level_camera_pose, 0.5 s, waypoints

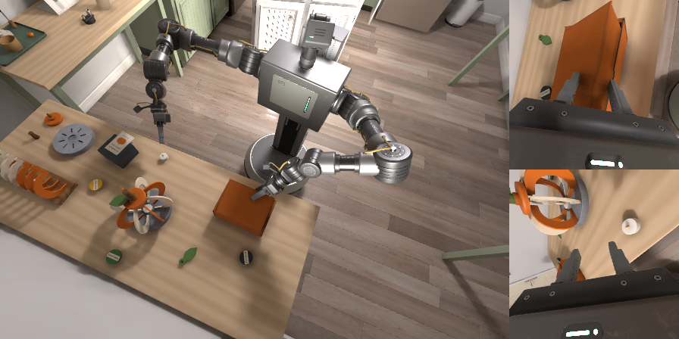R -374 871 558, 2 68 -73, -36 69 63, 50. L 51 899 324, -67 71 -20, 34 53 77, 50. Base. Camera 1017, 4 90 43, 100 -5 0
R407718389502568427464569563050 L513725331433571480534553577050 B500500500

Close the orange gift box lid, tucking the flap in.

R375720410501561420513579560050 L513729332451585521540500592050
